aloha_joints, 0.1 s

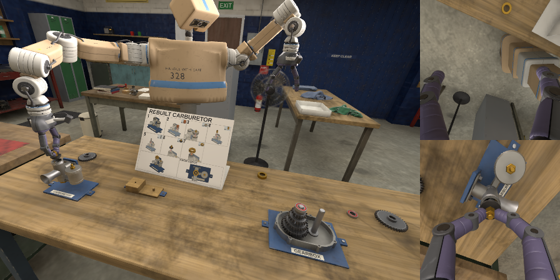R joints 102 53 -119 62 -75 15 97, 418 -527 167, 0 0 -100, 100 4 0, 7, tips 0 -12 145, 0 12 146. L joints -18 138 33 110 -76 44 -133, 326 390 393, 0 0 -100, 0 -100 0, 126, tips 0 75 146, 0 -74 147. Torso joints 614. Base. Camera 1118 -97 544, -88 19 -44, 18 98 5
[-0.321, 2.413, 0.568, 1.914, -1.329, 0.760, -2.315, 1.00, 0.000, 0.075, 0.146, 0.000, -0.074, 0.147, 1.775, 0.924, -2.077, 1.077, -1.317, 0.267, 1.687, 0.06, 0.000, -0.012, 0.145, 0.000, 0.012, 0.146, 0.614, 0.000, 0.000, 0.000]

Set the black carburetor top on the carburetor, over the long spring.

[-0.321, 2.413, 0.568, 1.914, -1.329, 0.760, -2.315, 1.00, 0.000, 0.075, 0.146, 0.000, -0.074, 0.147, 1.742, 0.917, -2.083, 1.062, -1.283, 0.271, 1.644, 0.00, 0.000, 0.000, 0.140, 0.000, -0.006, 0.138, 0.614, 0.000, 0.000, 0.000]
